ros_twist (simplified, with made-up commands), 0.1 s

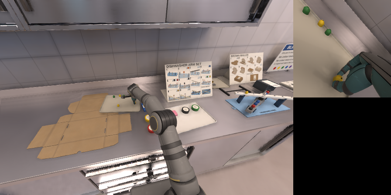R 689 104 15, 0 0 -100, 98 -17 0, 4, tips 13 27 104, 13 51 105, 5 37 59. Base. Camera 25 142 564, 78 -16 -61, -20 -98 0

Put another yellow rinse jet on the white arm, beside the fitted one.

twist: {linear: {x: 0.000, y: 0.000, z: 0.050}, angular: {x: 0.00, y: 0.00, z: 0.00}}
gripper: {position: 0.000}
thumb: {thumb_x: 0.000, thumb_y: 0.000, thumb_z: 0.000}
index: {index_x: 0.000, index_y: 0.000, index_z: 0.000}
middle: {middle_x: 0.000, middle_y: 0.000, middle_z: 0.000}
cmd_vel: {linear: {x: 0.000, y: 0.000}, angular: {z: 0.00}}
